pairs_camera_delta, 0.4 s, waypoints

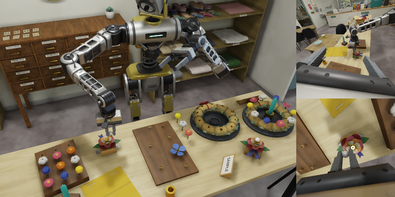R -177 164 1167, 0 78 62, -98 11 -15, 19. L 98 -149 1129, -70 64 -33, -56 -18 81, 110. Base. Camera 975, 0 -78 -62

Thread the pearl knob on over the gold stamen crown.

R: position x=-25 y=+0 z=+1 rotation rx=+0.1 ry=-6.4 rz=-4.6 grip=-4 | L: position x=+0 y=+0 z=+0 | base forward=+0 left=+0 turn_left=+0.0
